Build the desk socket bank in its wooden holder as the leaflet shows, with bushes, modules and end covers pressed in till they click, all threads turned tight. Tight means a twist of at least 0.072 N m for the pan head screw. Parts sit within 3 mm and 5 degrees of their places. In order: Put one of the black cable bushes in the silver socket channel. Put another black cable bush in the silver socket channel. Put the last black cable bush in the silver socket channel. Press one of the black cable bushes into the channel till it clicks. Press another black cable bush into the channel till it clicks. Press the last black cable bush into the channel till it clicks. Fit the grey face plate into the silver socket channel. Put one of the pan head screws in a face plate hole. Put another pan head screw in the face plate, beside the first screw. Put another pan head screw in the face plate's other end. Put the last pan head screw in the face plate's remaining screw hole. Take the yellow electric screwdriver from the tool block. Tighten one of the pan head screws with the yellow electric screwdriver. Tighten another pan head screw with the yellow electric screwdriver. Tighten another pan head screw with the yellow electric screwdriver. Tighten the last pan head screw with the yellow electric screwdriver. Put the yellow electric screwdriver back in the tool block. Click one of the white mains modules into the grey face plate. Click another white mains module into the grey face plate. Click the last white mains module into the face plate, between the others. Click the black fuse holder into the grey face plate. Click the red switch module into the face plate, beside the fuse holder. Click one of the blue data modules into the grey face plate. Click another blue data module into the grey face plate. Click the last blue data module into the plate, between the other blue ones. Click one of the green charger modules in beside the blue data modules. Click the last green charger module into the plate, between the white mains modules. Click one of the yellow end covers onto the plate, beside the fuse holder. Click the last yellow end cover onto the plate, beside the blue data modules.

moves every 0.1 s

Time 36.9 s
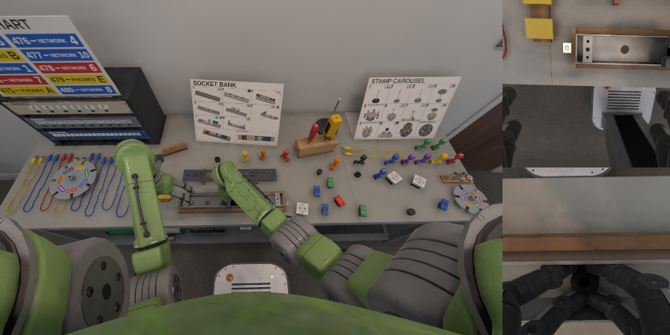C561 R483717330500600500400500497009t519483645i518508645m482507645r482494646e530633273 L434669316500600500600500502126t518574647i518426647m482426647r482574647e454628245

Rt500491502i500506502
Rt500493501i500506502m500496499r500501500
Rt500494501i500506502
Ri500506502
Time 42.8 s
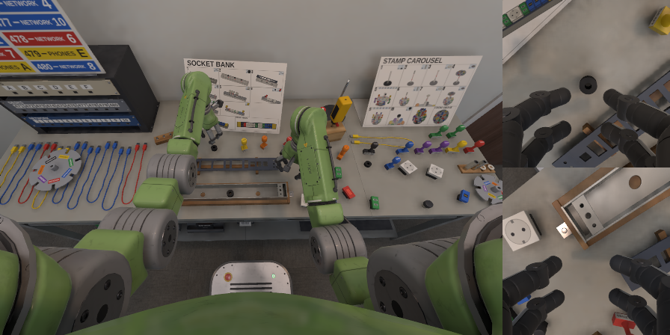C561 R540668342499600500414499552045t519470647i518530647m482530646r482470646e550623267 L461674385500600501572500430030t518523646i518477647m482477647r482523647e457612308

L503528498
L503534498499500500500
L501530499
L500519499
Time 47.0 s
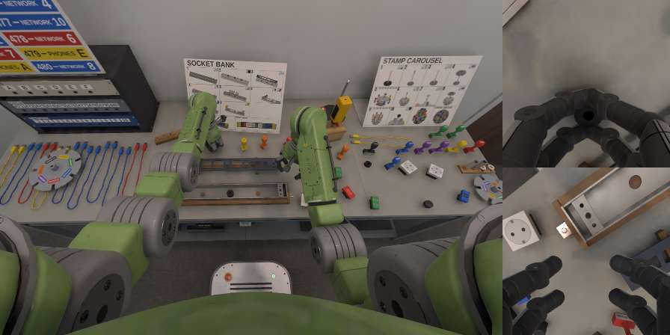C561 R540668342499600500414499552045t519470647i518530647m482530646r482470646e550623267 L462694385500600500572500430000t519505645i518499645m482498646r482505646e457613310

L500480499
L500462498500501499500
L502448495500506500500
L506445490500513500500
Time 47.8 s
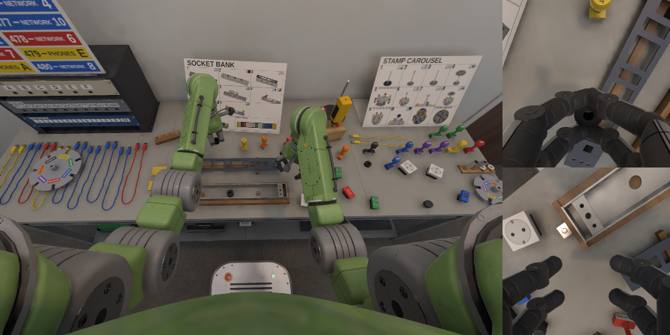C561 R540668342499600500414499552045t519470647i518530647m482530646r482470646e550623267 L469668374501600501533501406000t519505645i518499645m482498646r482505646e460617298

L528496462499540500500e510518475
L528497462499540501500
L528498463499540501500
L528500462499541500500
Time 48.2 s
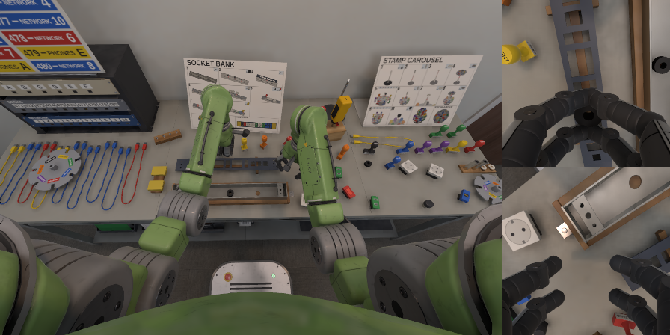C561 R540667342499600500414499552045t519470647i518530647m482530646r482470646e550622268 L481666359500600501477501403000t519505645i518499645m482498646r482505646e464624286

L528501462499541500500
L528502462499540500500
Re500501501 L528504463499540500500e504503476
L528506463499540500500
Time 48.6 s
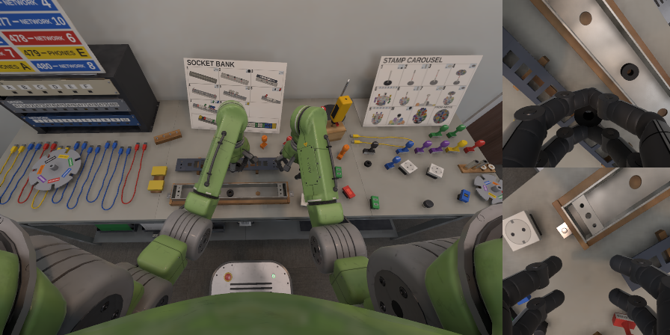C561 R540668342499600500414499552045t519470647i518530647m482530646r482470646e549623268 L492667344500600501427501431000t519505645i518499645m482498646r482505646e465628275

L526513465499540500500
L523521469499539500500
L517527477499537500500
L511530484499532500500
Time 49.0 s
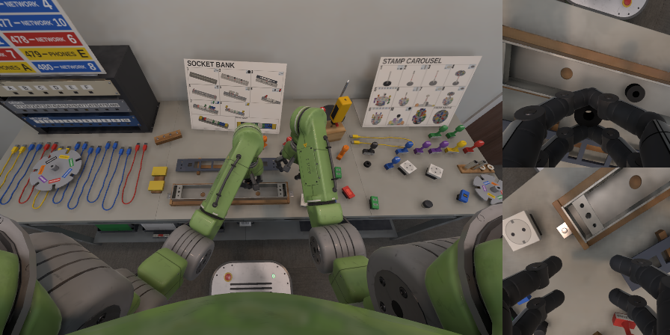C561 R540668343499600500414499552045t519470647i518530647m482530646r482470646e549623268 L502676332500600500402500481000t519505645i518499645m482498646r482505646e466633267

L505520492500520500500
hold
L500500498500501499500
hold
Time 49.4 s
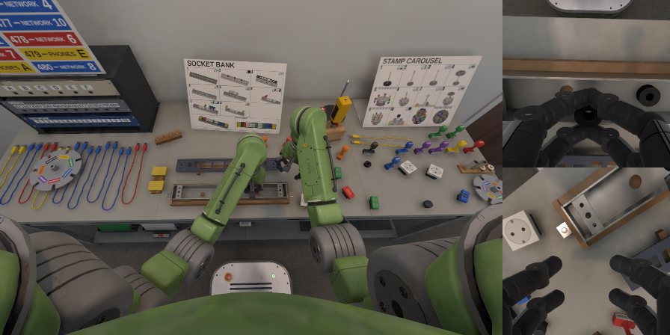C561 R540668343499600500414499552045t519470647i518530647m482530646r482470646e549623268 L503681330500600500400500498000t519505645i518499645m482498646r482505646e465636265

hold
L506506500
L512513500
L516516500
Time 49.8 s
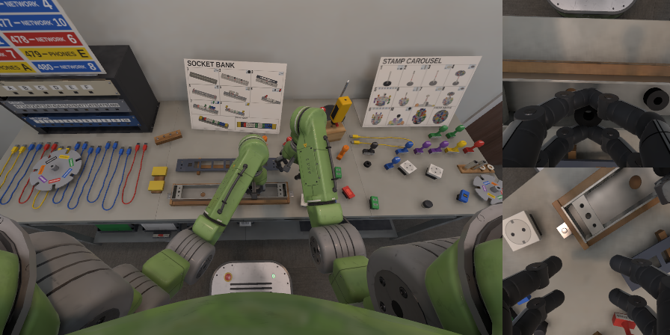C561 R540668343499600500414499552045t519470647i518530647m482530646r482470646e550623268 L506684330500600500400500498000t519505645i518499645m482498646r482505646e466636266

L516516500
L511515499
L505513499
L501510499
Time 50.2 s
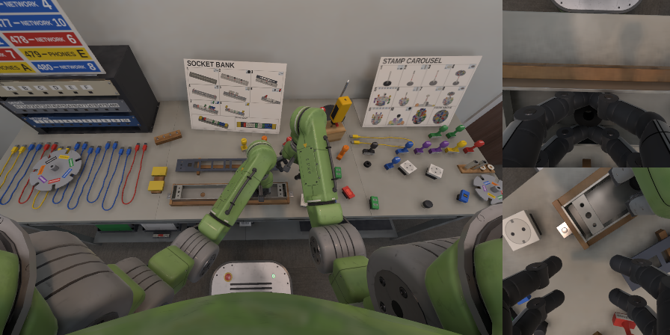C561 R540668342499600500414499552045t519470647i518530647m482530646r482470646e549623268 L510690330500600500400500498000t519505645i518499645m482498646r482505646e468637266

L500508499
L500505499
hold
Lt499493497i500509495m500510495r500489495
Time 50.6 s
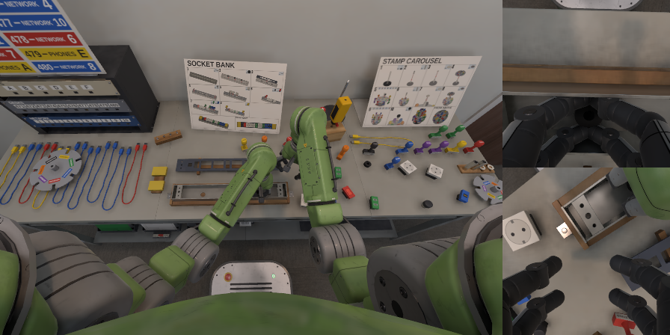C561 R540668343499600500414499552045t519470647i518530647m482530646r482470646e550623268 L511692330500600500400500498000t519505646i518499645m482499645r482505646e468637266

Li500510495m500511495r500488495
Lt500503500i500496502m500498500r500501500
Lt500503499i500498500r500502500
Lt500503499m500499500r500502500
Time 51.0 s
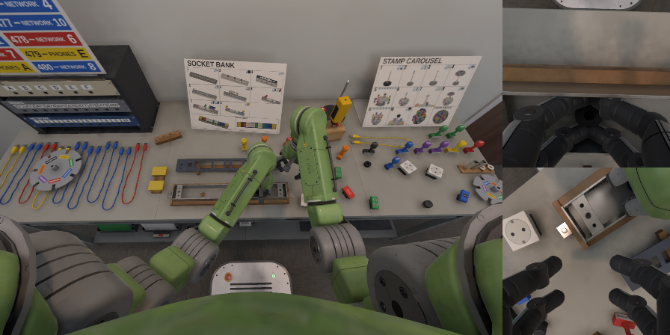C561 R540668343499600500414499552045t519470647i518530647m482530646r482470646e549623268 L511692330500600500400500498000t520507645i518499645m482497646r482507646e468637266

Lt500504500i500497500r500500499
Lt499504500i500497500m500501500
Lt499504500r500499500
Lt499504500i500497501
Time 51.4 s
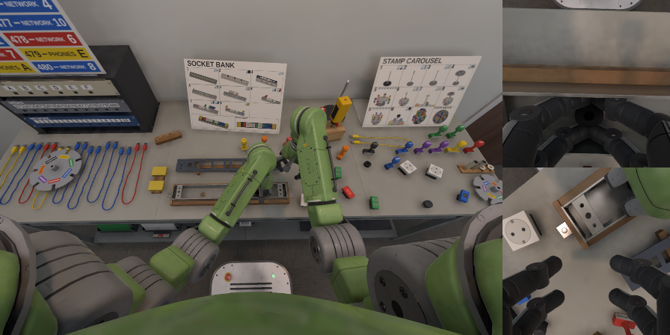C561 R540668343499600500414499552045t519470647i518530647m482530646r482470646e549623268 L511693330500600500400500498000t519511645i518498644m482498645r482508646e468637266

Lt500504499i500495501r499498499
Lt501507501i500495502
Lt501508502i500494502
Lt501509502i500494502r500499500
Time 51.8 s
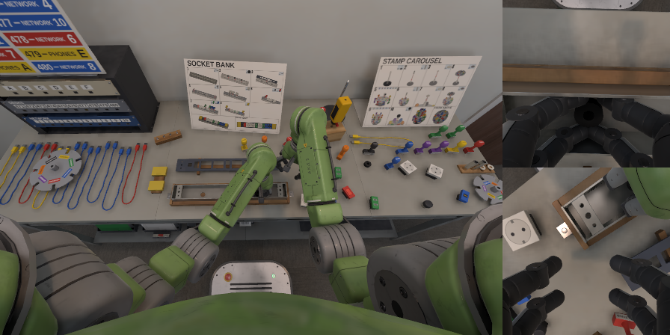C561 R540668343499600500414499552045t519470647i518530647m482530646r482470646e549623268 L511693330500600500400500498009t519518645i518494645m482498646r482507645e468637266

Lt501508502i500494502
Lt500507501i500494502
Lt500506500i500495501
Lt499504499
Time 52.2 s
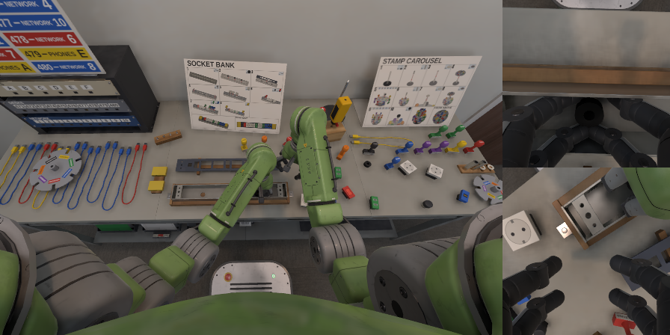C561 R540668343499600500414499552045t519470647i518530647m482530646r482470646e549623268 L511693330500600500400500498024t520527647i518487647m482498646r482507646e468637266

hold
Lt500501500i500496501
hold
Li500496501
Rt500504500i500495500m500496500r500504500 Li500498500m500499500r500500499
Rt500505500m500495500 Li500501500r500501500
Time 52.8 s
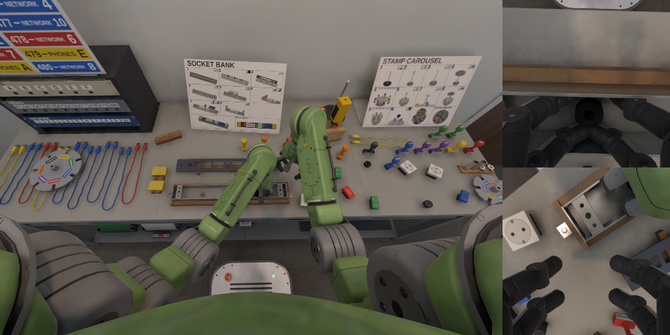C561 R540668343499600500414499552043t519471647i518529647m482530646r482470646e549623268 L511692330501600500400501498029t519529646i518484648m482498646r482507645e468637266

Rt500505500i500495500m500495500r500505500 Lt500501500i500501500m500497500r500503500
Rt500504500i500496500m500496500r500504500 Lt500502500i500499500m500496500r500504500
Rt500507498i500489497m500490498r500510498 Lt500503500i500497500m500496500r500504500
Rt500501500i500499500m500499500r500501500 Lt500503500i500496500m500496500r500504500
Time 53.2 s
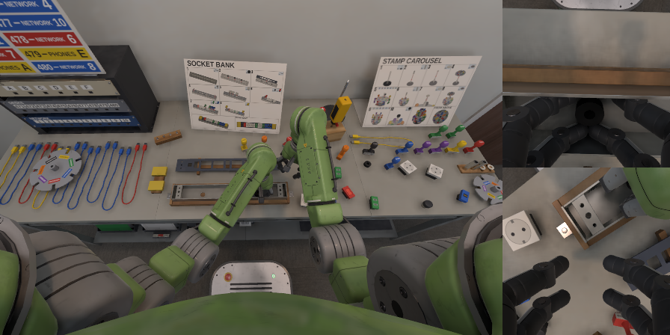C561 R540668343499600500414499552028t519478646i518522646m482523646r482477646e549623268 L511693330501600500400501498031t519531646i518485647m482494646r482511645e468637266

Ri500501501m500500501r500500501 Lt500509500i500488500m500488501r500512501
Rm500503501r500498501 Lt499516500i500477499m500475500r500526501
Ri500501500 Lt499522499i500470498m500461499r500534499
Lt499525498i500468496m500457496r500537497
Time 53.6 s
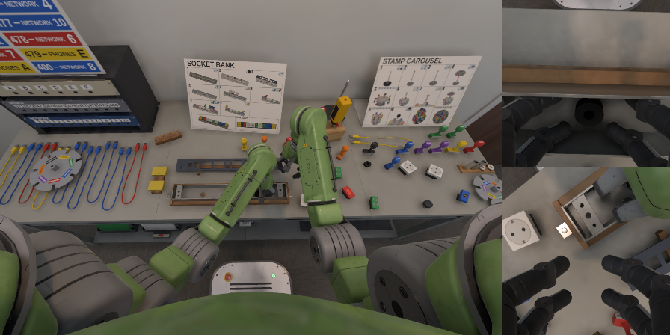C561 R540668343499600500414499552030t519477646i518523647m482523647r482477647e549623268 L511693330500600500400500498067t519547646i518464647m482471646r482534647e468637266

Lt499521498i500475496m500464495r500527497
Lt499514498i500483497m500489499r500505500
Lt500489501i500501501m500506502r500493502
Lt501482502i500510503m500511503r500490502
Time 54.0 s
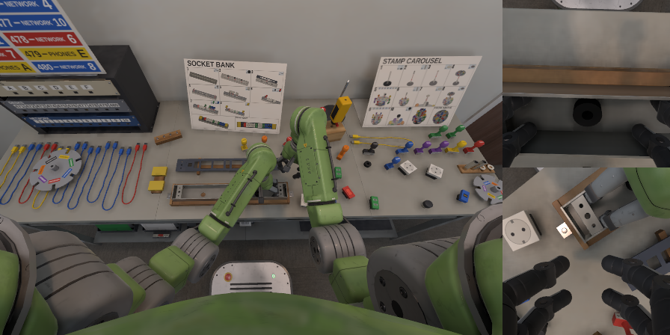C561 R540668343499600500414499552030t519477646i518523646m482523647r482477647e550623268 L511693330500600500400500498106t518564645i518442644m482445644r482553645e468637266

L500498499i500511503m500509502
L500497499t500496501i500508502
L499495499t500496500r500498500
L499490499t500492501i500519499m500519499r500481499
